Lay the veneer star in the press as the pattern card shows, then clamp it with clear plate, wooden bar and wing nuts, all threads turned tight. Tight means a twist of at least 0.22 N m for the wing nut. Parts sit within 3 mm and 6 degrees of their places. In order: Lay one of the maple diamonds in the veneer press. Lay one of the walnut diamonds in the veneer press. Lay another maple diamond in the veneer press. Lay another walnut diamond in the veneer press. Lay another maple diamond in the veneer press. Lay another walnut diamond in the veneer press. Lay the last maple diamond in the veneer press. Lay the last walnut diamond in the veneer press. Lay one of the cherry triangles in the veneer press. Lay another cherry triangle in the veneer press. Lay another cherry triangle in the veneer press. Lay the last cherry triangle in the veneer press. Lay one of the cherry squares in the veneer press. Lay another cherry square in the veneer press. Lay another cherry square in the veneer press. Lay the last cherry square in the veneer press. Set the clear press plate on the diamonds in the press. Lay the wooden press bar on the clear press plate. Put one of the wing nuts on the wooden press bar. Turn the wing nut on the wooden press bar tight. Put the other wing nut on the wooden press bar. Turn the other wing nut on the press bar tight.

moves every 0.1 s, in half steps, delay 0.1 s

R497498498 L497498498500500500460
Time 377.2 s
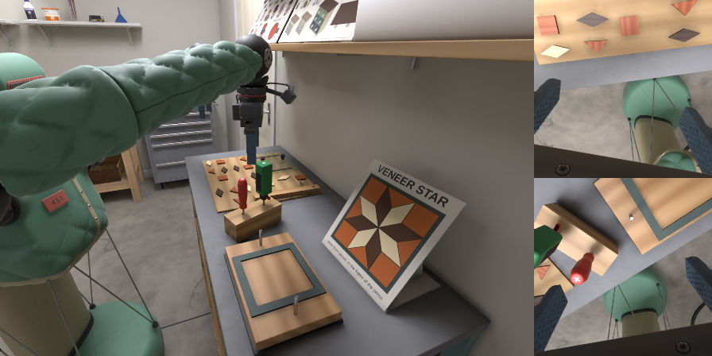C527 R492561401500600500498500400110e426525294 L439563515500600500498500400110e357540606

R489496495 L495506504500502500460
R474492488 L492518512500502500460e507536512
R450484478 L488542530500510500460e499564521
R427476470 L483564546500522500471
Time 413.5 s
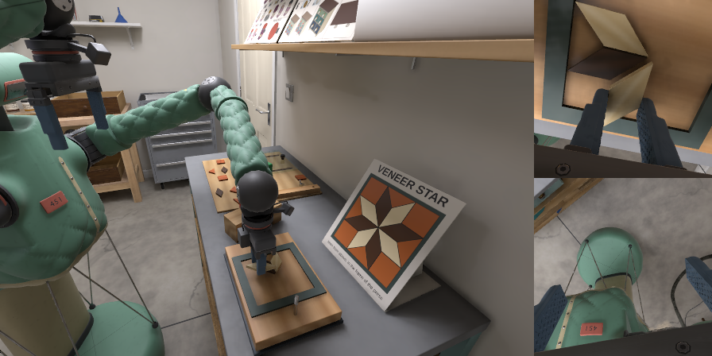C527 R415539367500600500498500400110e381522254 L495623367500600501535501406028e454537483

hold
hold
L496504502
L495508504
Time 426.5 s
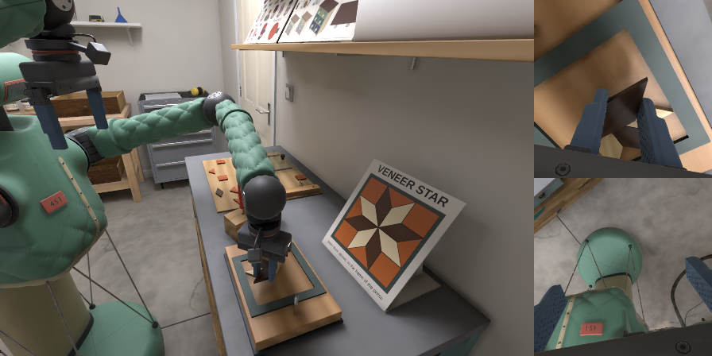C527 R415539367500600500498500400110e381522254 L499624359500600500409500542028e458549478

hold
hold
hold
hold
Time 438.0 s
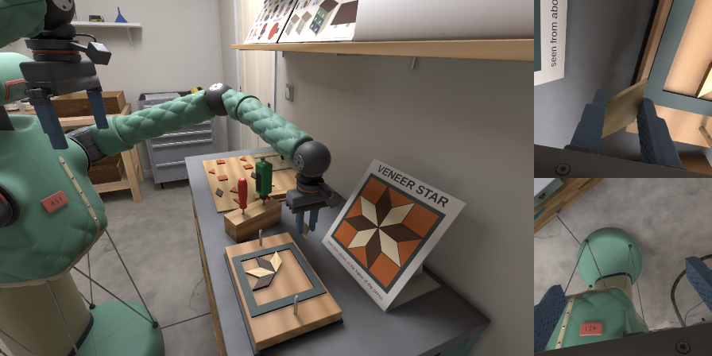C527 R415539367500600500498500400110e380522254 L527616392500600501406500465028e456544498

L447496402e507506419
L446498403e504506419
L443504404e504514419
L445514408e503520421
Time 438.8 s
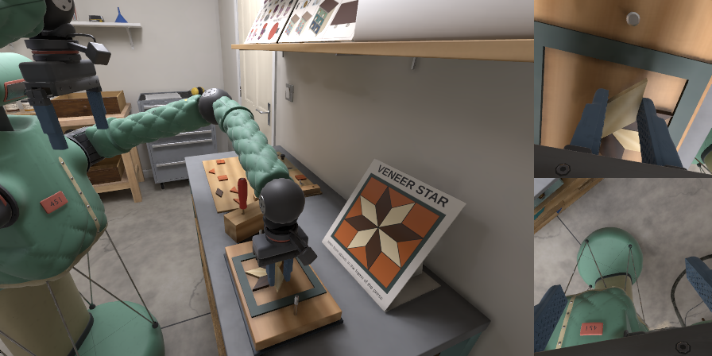C527 R415539367500600500498500400110e381522254 L508623356500600501406500465028e456544471

hold
hold
hold
hold
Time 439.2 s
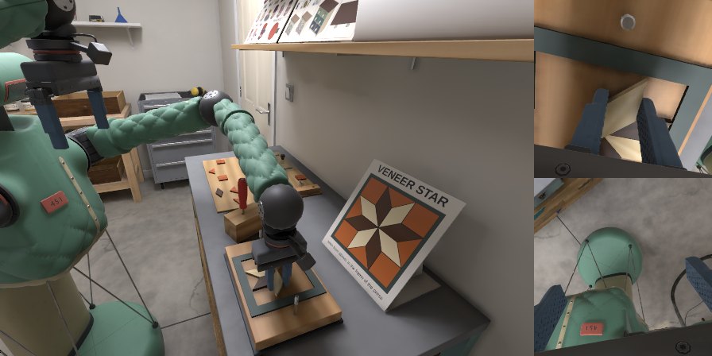C527 R415539368500600500498500400110e381522254 L507625356500600500406500465028e457546470

hold
L500496504
L498496506
hold
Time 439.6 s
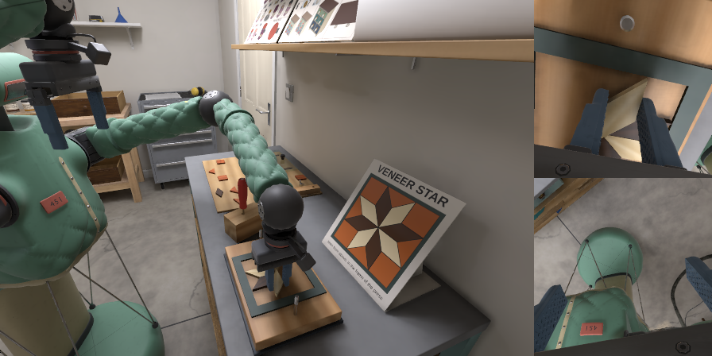C527 R415539367500600500497500400110e381522254 L507625356500600500406500465028e457546470

hold
hold
L499504502
L499508502
L498510503
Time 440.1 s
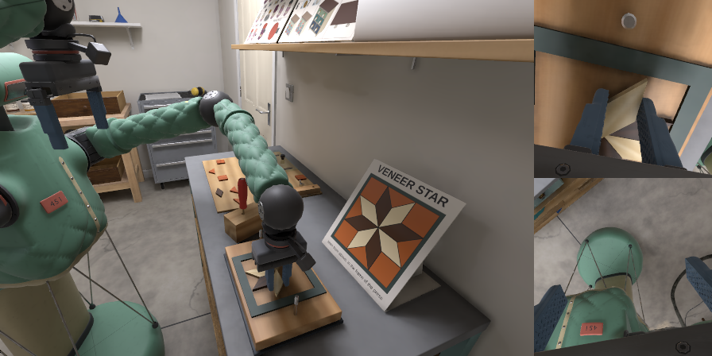C527 R414539367500600500498500400110e381522254 L507626356500600500406500465028e457546470

L496506502
L496502502
L495498504
hold
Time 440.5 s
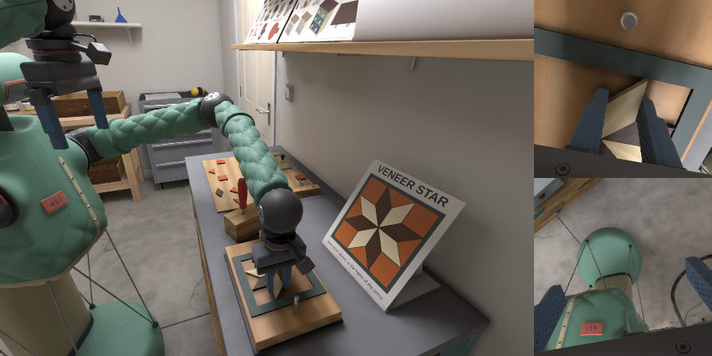C527 R415539368500600500498500400110e381522254 L507627356500600500406500465028e457547470

L496498502
L496502502
L498504503
L499504502
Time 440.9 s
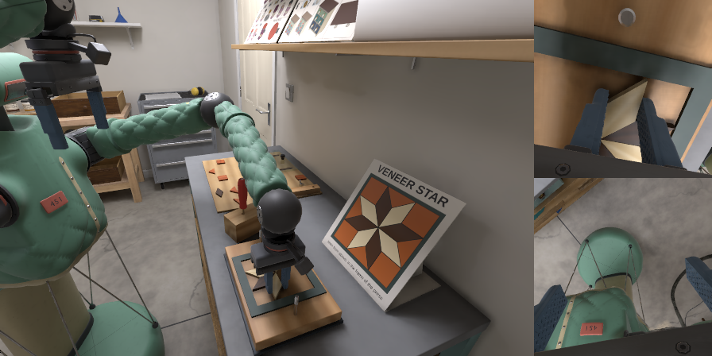C527 R415539367500600500498500400110e381522254 L507628356500600500406500465028e457547471

L499502502
hold
hold
L498500503500500500513
hold
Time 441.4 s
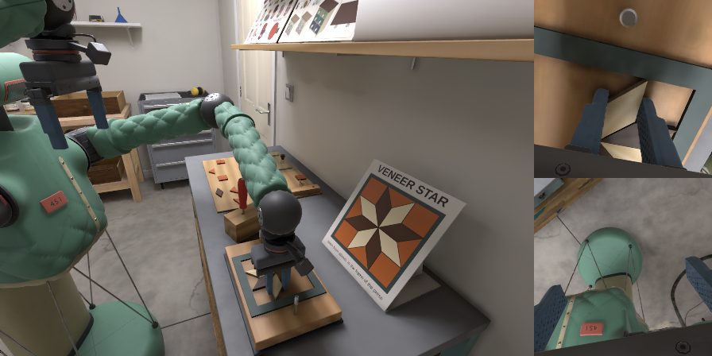C527 R414539367500600500498500400110e381522254 L507629356500600500406500465028e457548471

hold
hold
L497486501
L498470503
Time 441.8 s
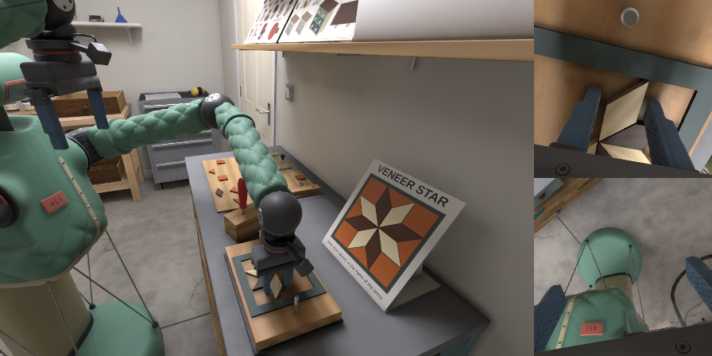C527 R415539367500600500498500400110e381522254 L507629356500600501406500465041e458548471

L505454518e497490501
L520444543e496482517
L534446569e498488539
L542468586e503504552
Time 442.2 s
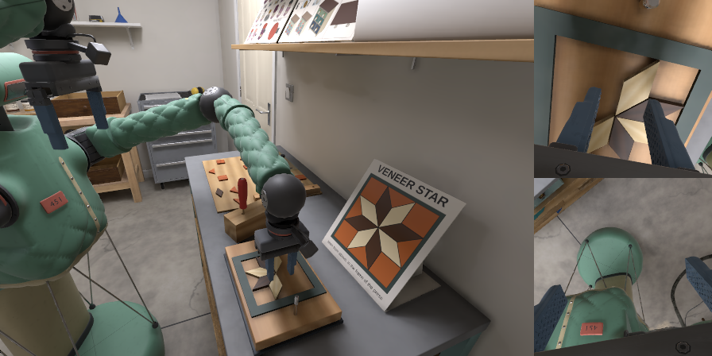C527 R414539367500600500498500400110e381522254 L511619364500600500406500465041e456543477

L548484595e504514557
L551494599e503516554
L548498600e503518554
L547500601e502518553
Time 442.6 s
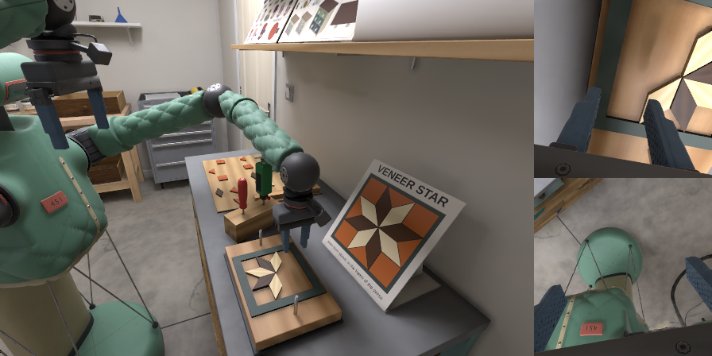C527 R415539368500600500498500400110e381522254 L521617384500600500406500465041e456543491

L544498602e500520555
L541498602e499520554
L537498605e496518554
L533498604e494518553
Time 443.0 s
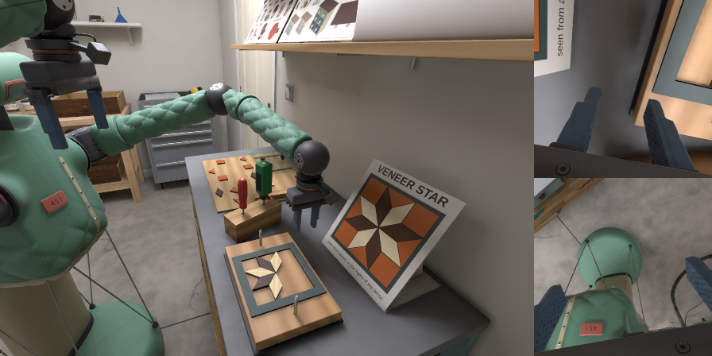C527 R415539368500600500498500400110e380522254 L530618402500600500406500465041e455544502

L526498607500498500500e491516558
L516498608500496500500e489514562
L502498608501492498500e483508567
L488496608501490498500e476504575
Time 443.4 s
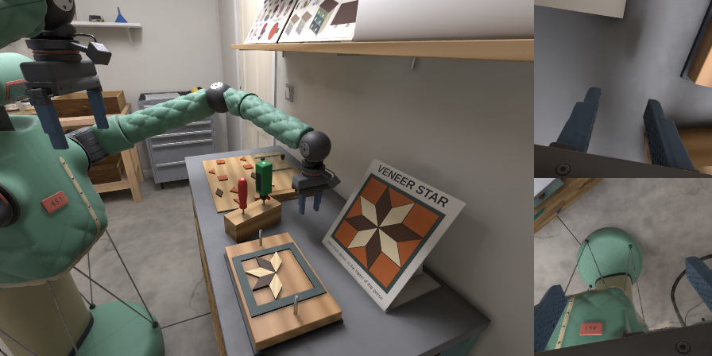C527 R415539368500600500498500400110e380523254 L535618425500600500407500464041e452545517

L470496607500490500500e471506582
L459498604500492500500e465504584
L452500600500492500500e462502582
L449500598500490500500e461506579
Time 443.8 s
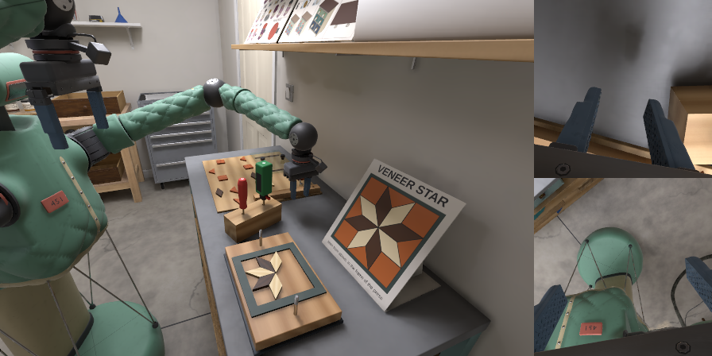C527 R414539368500600500498500400110e380523254 L529618447501600500409501457041e444544537

L446500599499490502500e454506582
L446502599499492502500
L447502597502492501500
L446502596502490501500e448512574
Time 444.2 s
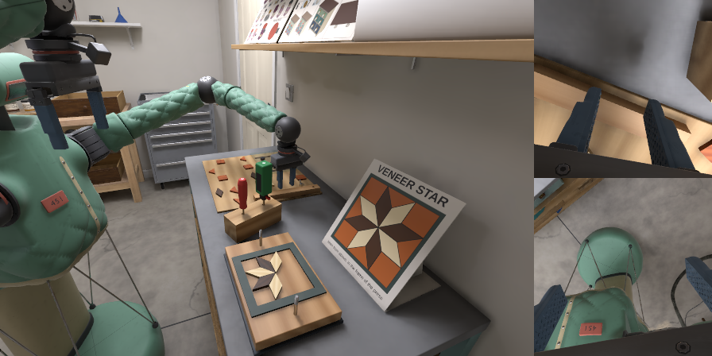C527 R414539368500600500498500400110e380523254 L518619467501600500412500452041e433544556

L444502595500490500500e446512570
L441500595500492500500e440514571
L441504595501492503500e436518570
L442502594501492503500e436520566
